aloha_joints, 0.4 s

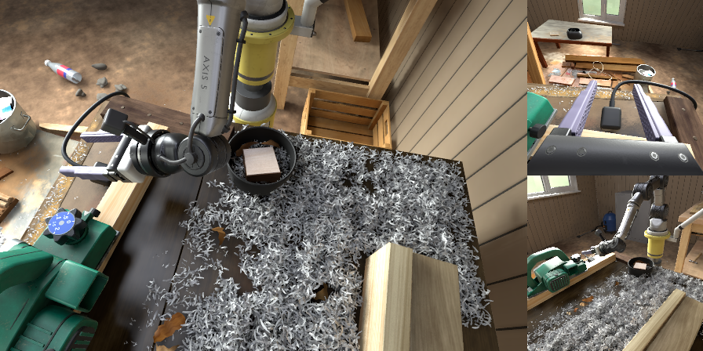R joints 0 18 75 45 -73 76 -45, 440 -224 869, -6 -93 -38, -100 5 2, 57. Camera 680 86 1320, -50 -1 -87, -15 99 8
[0.006, 0.313, 1.313, 0.788, -1.268, 1.323, -0.780, 0.71]

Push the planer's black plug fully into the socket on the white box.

[0.004, 0.399, 1.315, 0.750, -1.274, 1.299, -0.722, 0.71]
